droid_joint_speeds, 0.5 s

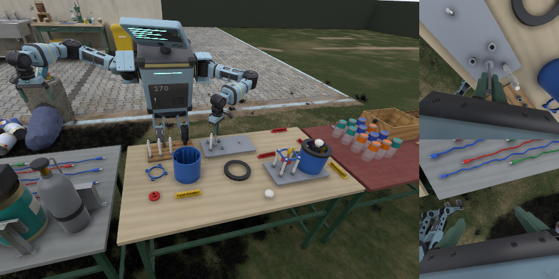R joints 67 119 -52 87 109 -90 -25, 223 -710 329, 0 0 -100, 0 -100 0, 110. L joints 106 56 -98 117 -97 81 105, 423 255 142, 0 0 -100, 67 -74 0, 12. Torso joints 460. Base. Camera 1403 -49 833, -78 21 -59, 23 97 4

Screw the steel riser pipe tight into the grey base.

[0.00, 0.00, 0.00, 0.00, 0.00, 0.00, 0.00, 0.00, 0.05, -0.01, -0.07, -0.01, 0.02, -0.03, -2.17, 1.00, 0.001, 0.000, 0.000, 0.000]
